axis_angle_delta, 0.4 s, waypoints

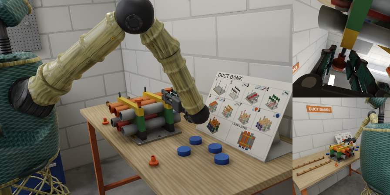R 622 -360 198, 20 97 16, -98 21 0, 36. Base. Camera -203 -1313 526, 57 78 -25, 79 -61 -10

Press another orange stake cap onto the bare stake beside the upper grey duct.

position: 0.0 0.0 -2.1; rotation: -0.86 0.48 -0.15 0.1; gripper: 2.7
base: 0.0 0.0 0.0
